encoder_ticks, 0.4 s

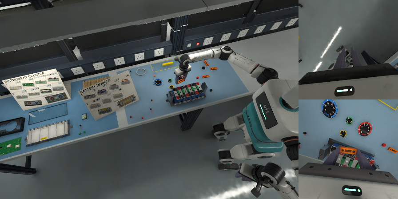R joints 88 50 -87 65 -92 91 76, 559 -405 896, -1 0 -100, -87 -48 1, 65. L joints 105 75 -73 119 110 -115 111, 334 341 1064, 0 0 -100, 88 -48 0, 22. Torso joints 335. Base. Camera 791 388 2004, 3 -48 -87, -100 0 -3
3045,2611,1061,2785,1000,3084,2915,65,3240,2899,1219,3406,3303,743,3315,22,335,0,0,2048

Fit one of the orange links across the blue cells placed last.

3037,2515,1062,2717,990,3073,3089,54,3239,2899,1219,3406,3303,743,3315,22,335,0,0,2048
